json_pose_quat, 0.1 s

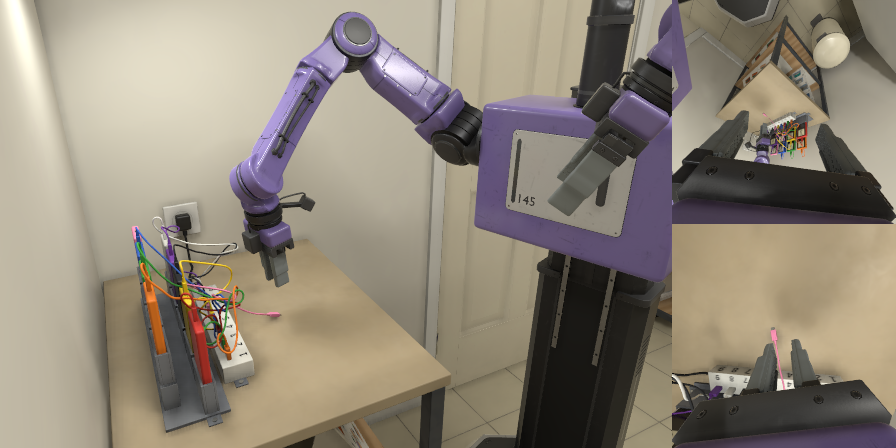R 450 -393 892, -15 -4 -99, 5 100 -5, 23. L 348 98 1158, 17 -48 -86, 94 34 0, 94. Base. Camera 926 333 1343, -61 -70 -37, -74 67 -3
{"right": {"position": [0.450, -0.393, 0.892], "rotation": [0.073, -0.027, -0.997, 0.021], "gripper": 0.023}, "left": {"position": [0.348, 0.098, 1.158], "rotation": [0.215, 0.553, 0.790, -0.151], "gripper": 0.094}, "base": [0.000, 0.000, 0.000]}

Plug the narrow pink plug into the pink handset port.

{"right": {"position": [0.436, -0.420, 0.840], "rotation": [0.189, 0.004, -0.982, -0.008]}, "left": {"position": [0.348, 0.098, 1.157]}}
